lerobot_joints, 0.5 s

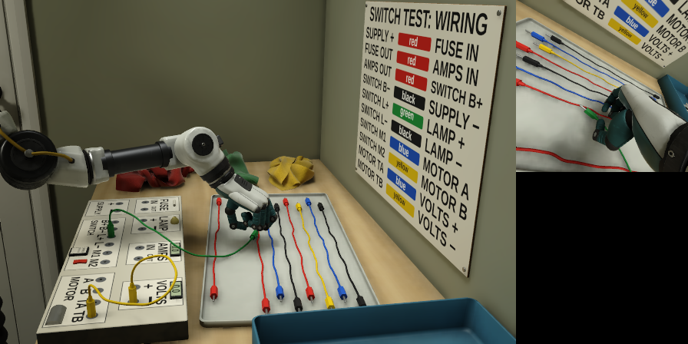R joints 27 32 63 8 -60 44, 534 -565 25, 6 5 -100, 63 -78 0, 7, tips 17 31 106, 18 63 107, 7 43 74, -10 40 66, -22 39 59. Torso joints 348. Base. Camera -176 -1330 503, 66 69 -31, 72 -69 0
{"j1.pos": 27.4, "j2.pos": 32.0, "j3.pos": 62.6, "j4.pos": 7.7, "j5.pos": -60.0, "j6.pos": 43.6, "grip.pos": 7, "thumb_x.pos": 17.5, "thumb_y.pos": 31.1, "thumb_z.pos": 105.9, "index_x.pos": 17.8, "index_y.pos": 62.9, "index_z.pos": 107.4, "middle_x.pos": 6.5, "middle_y.pos": 43.1, "middle_z.pos": 73.7, "ring_x.pos": -9.9, "ring_y.pos": 40.1, "ring_z.pos": 65.6, "little_x.pos": -21.6, "little_y.pos": 39.4, "little_z.pos": 59.2, "t1.pos": 347.6, "forward.pos": 0.0, "left.pos": 0.0, "turn_left.pos": 0.0}

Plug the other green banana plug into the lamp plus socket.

{"j1.pos": 28.3, "j2.pos": 30.6, "j3.pos": 57.2, "j4.pos": 7.1, "j5.pos": -55.0, "j6.pos": 42.2, "grip.pos": 6, "thumb_x.pos": 17.5, "thumb_y.pos": 31.8, "thumb_z.pos": 106.6, "index_x.pos": 17.9, "index_y.pos": 62.2, "index_z.pos": 108.4, "middle_x.pos": 6.5, "middle_y.pos": 43.2, "middle_z.pos": 73.8, "ring_x.pos": -9.9, "ring_y.pos": 40.0, "ring_z.pos": 66.6, "little_x.pos": -21.4, "little_y.pos": 39.4, "little_z.pos": 59.3, "t1.pos": 347.6, "forward.pos": 0.1, "left.pos": -0.1, "turn_left.pos": 0.0}
